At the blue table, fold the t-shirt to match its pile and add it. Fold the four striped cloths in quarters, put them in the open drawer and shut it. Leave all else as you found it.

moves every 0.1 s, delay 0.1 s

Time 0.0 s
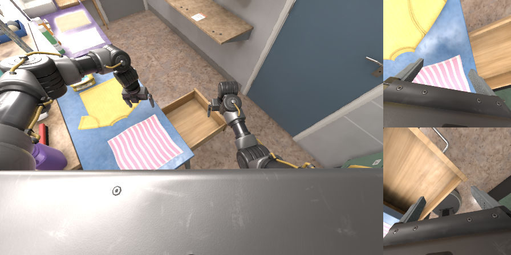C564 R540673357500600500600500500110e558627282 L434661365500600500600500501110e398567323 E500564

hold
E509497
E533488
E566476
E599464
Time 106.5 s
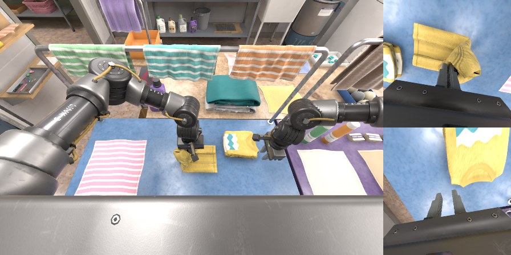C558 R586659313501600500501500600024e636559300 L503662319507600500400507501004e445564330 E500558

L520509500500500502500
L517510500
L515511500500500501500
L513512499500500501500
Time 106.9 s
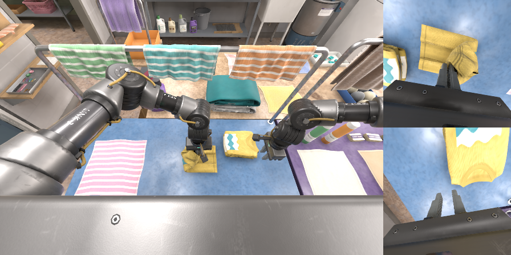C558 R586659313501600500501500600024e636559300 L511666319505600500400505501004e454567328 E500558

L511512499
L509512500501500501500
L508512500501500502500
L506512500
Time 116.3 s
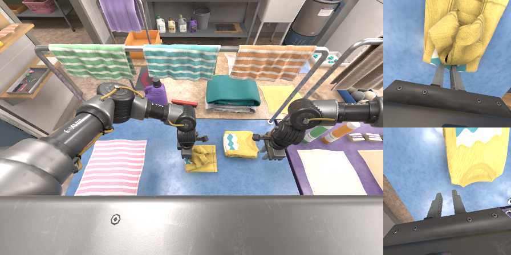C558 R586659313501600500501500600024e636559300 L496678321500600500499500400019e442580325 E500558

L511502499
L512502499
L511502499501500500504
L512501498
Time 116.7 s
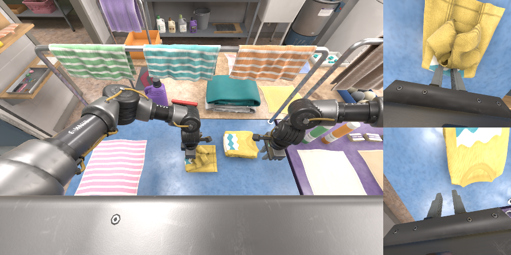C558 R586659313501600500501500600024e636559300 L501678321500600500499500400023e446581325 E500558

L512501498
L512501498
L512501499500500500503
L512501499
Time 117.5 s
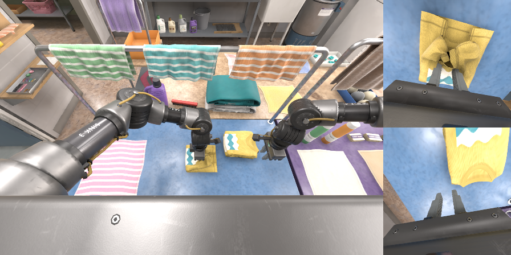C558 R586659313501600500501500600024e636559300 L511680320500600500499500400029e456583322 E500558

L510501498e513497498
L510501499e512499497
L509501499500500500504
L509501499
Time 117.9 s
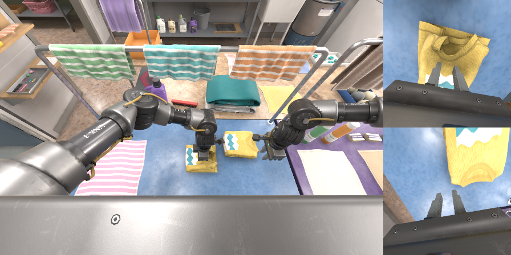C558 R586660313501600500501500600024e636559300 L515680320500600500499500400033e461583321 E500558

L507501499
L504500500
hold
hold
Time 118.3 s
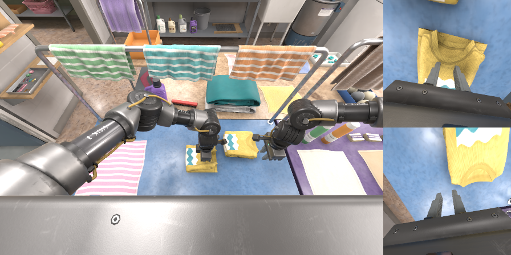C558 R586660313501600500501500600024e636559300 L517681319500600500499500400033e464583320 E500558

L500500500
hold
L501500499500500500511
L502501499
L503501500500500500522
L504502500
L505502500500500500513
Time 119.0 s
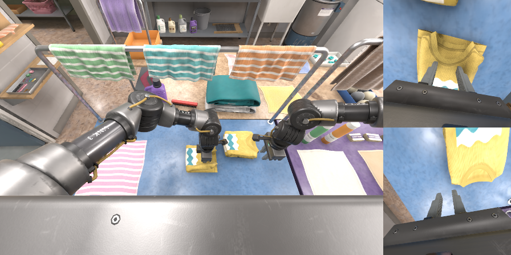C558 R586660313501600500501500600024e636559300 L518681319500600500498500400052e465583319 E500558

L505502500
L506501500500500500511
L506501499
L506502499500500500510
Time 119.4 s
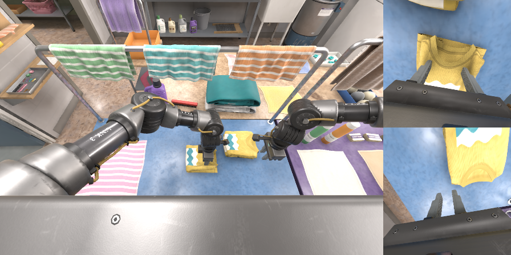C558 R586660313501600500501500600024e636559300 L520682319500600500498500400076e467584318 E500558

L506502500
L506501499500500500511
L505501499
L505501499500500500511
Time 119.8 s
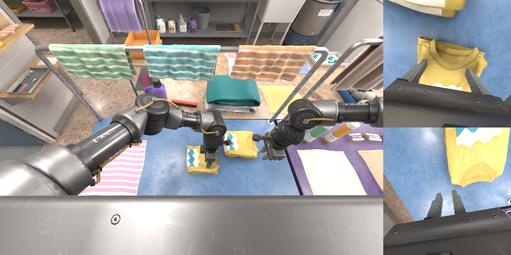C558 R586660313501600500501500600024e636559300 L523682319500600500498500400097e470584317 E500558

L505501499
L504501499
hold
hold
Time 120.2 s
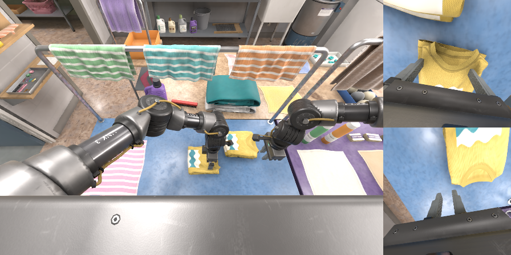C558 R586660313501600500501500600024e636559300 L525683319500600500498500400108e472584316 E500558

hold
L500498500
L500492500
L500485500
L500481500
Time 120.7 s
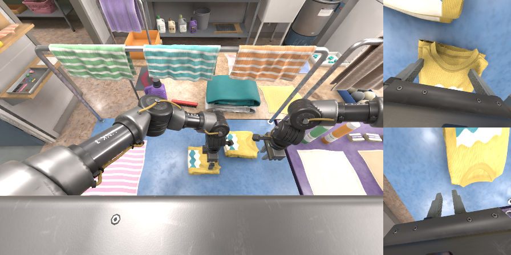C558 R586660313501600500501500600024e636559300 L525682319500600500498500400108e472584316 E500558

L498479500
L494479501
L488481501
L479482500e478488513
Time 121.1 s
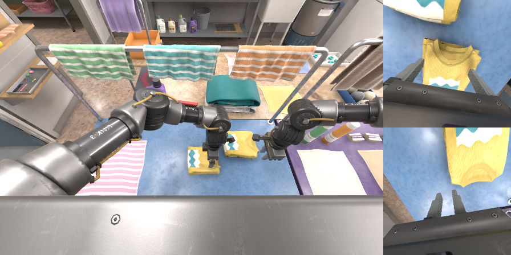C558 R586660313501600500501500600024e636559300 L524673319500600500498500400108e469579319 E500558

L470483500e471480517
L462485501e467479517
L459488500e463484514
L461493499
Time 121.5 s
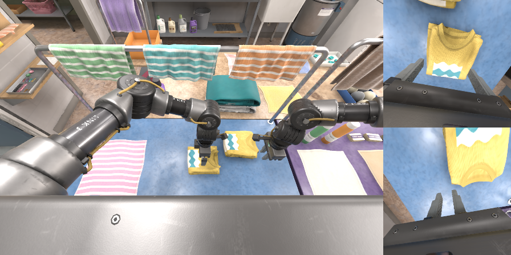C558 R586660313501600500501500600024e636559300 L513666319500600500498500400108e458572326 E500558

L464497500
L468499501
L471500500
L474500500
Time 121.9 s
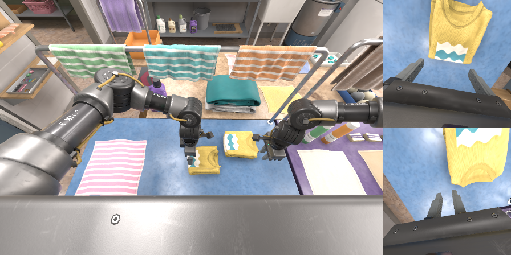C558 R586660313501600500501500600024e637559300 L498664319500600500499500400108e444571329 E500558

L477500500
L480500500
L485501500
L492500500
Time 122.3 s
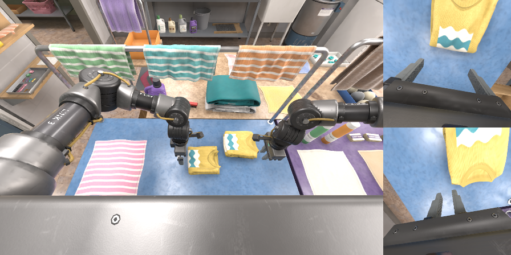C558 R586660313501600500501500600024e636559300 L489664319500600500498500400108e435570329 E500558

hold
L500500500
hold
R500500500500500500540 L499500499500500500460
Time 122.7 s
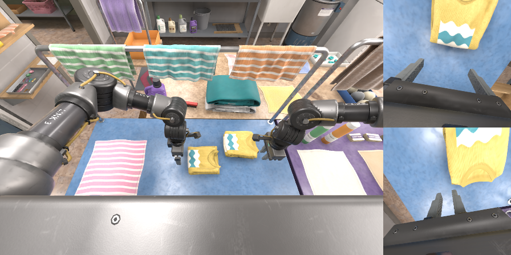C558 R586660313501600500501500600024e636559300 L487664319500600500498500400108e433570329 E500558

R497500500500500500540 L496500499500500500460
R494500500500500500540 L492500499500500500460
R489500500500500500532 L485500499500500500460
R484500500 L477500499500500500460e479495500
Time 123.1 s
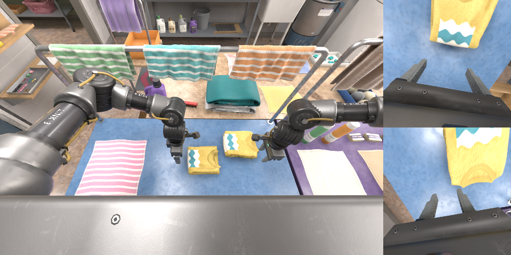C558 R585660313501600500501500600054e636559301 L485664319500600500499500400089e431570329 E500558

R478499500 L469500498500500500462
R474499500 L463500497
R470500500 L458500497
R466501501 L454500497
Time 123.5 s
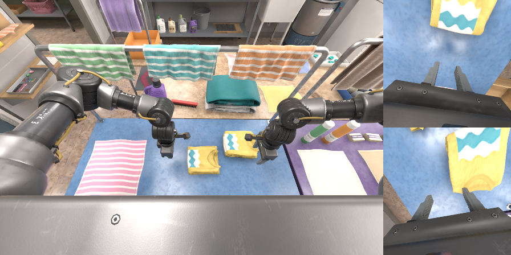C558 R577659313500600500501500600072e629560306 L473664318500600500498500400036e420569328 E500558

R463501501 L452500496
R461500501e463504525 L449500496
R459501501e459505524 L449500496
R457501502e459506522 L450500497
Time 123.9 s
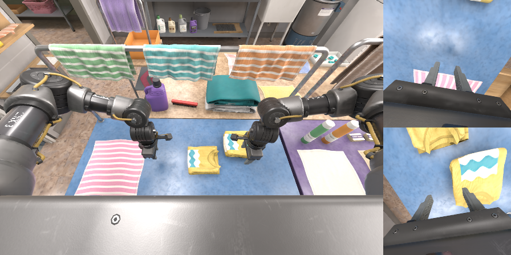C558 R562660314500600500501500600072e616563316 L454664317500600500498500400036e400567323 E500558

R455502501e456507520 L454500496
R455502502e455506518 L458500497
R455505502e454507515 L465500497
R452508503 L469500497
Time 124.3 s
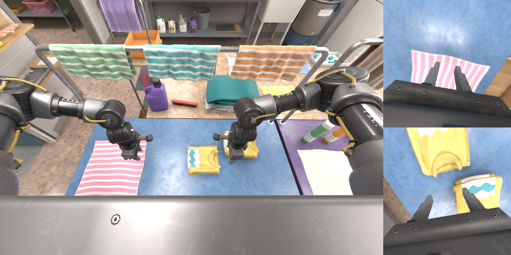C558 R545661314501600500501500600072e598566325 L435664315500600500498500400036e382565313 E500558

R453511502 L477500498
R457514502 L483500499
R466516502500500501500 L491500499
R475518502
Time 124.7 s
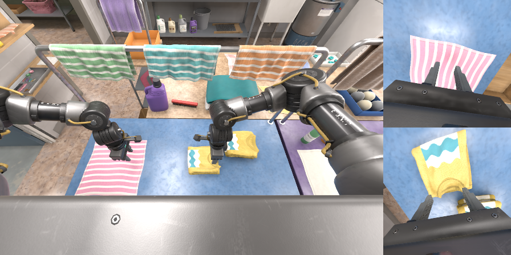C558 R526665316501600500501500600072e579571328 L425665315500600500498500400036e374563306 E500558

R484519501
R490522500
R494522500
R495522500
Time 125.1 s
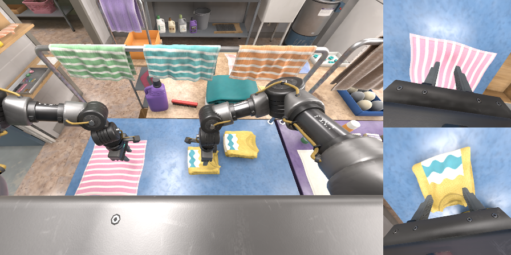C558 R517673316500600500501500600072e571577327 L424665314500600500498500400036e372563306 E500558

R497517500
R499513500e497506498
R500507500 Le500498501
hold
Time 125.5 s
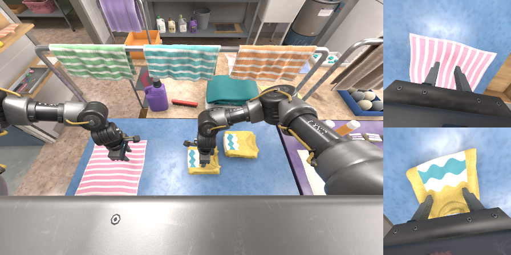C558 R516680316500600500501500600072e569582325 L424664315500600500498500400036e373563306 E500558

hold
R500500499 L500500500
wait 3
R500501500
R500502500
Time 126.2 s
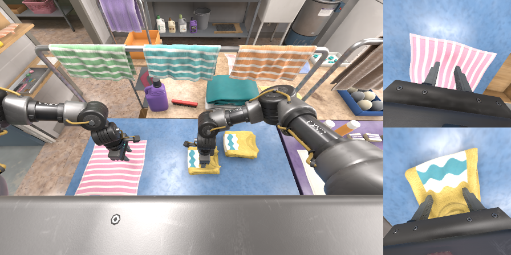C558 R516681316500600500501500600072e569582325 L424664315500600500498500400036e373562306 E500558

R500503500
R500503500
R501503500
R501503500
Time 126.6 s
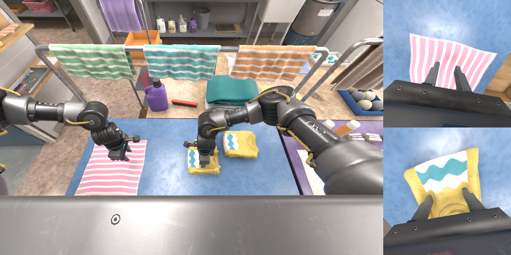C558 R516682316500600500501500600072e568583324 L424664315500600500498500400036e373562306 E500558

R500504500
R500504500
R500503500
R500503500
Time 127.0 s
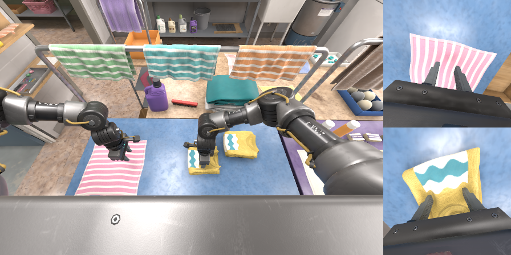C558 R516684316500600500501500600072e568584324 L424664315500600500498500400036e373562306 E500558

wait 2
R500502499
hold
R500503500
hold
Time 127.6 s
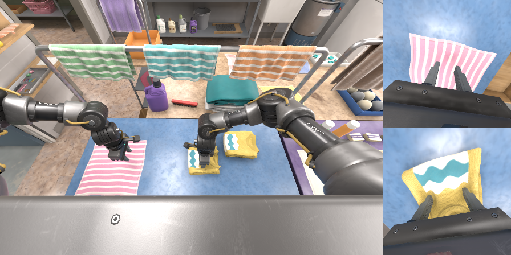C558 R516684316500600500501500600072e568584324 L424664315500600500498500400036e373562306 E500558

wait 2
R500502500500500500496
hold
R500503499
R500503499499500500496
